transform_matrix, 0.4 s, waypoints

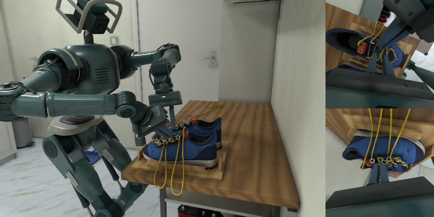R 485 -203 127, 31 70 -64, -84 -12 -53, 4. L 475 -161 136, 22 -22 -95, -96 -25 -16, 18. Base. Camera 795 -931 435, -39 88 -27, 92 40 -3
right matrix: 0.451 -0.838 0.308 0.485 -0.702 -0.119 0.703 -0.203 -0.552 -0.533 -0.642 0.127; gripper: 0.004
left matrix: 0.198 -0.955 0.219 0.475 -0.945 -0.245 -0.216 -0.161 0.260 -0.165 -0.952 0.136; gripper: 0.018
base: 0.000 0.000 0.000

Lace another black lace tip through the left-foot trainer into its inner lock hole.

right matrix: 0.451 -0.838 0.308 0.485 -0.701 -0.119 0.703 -0.203 -0.552 -0.532 -0.641 0.128; gripper: 0.000
left matrix: 0.199 -0.955 0.219 0.478 -0.945 -0.246 -0.215 -0.169 0.260 -0.165 -0.952 0.134
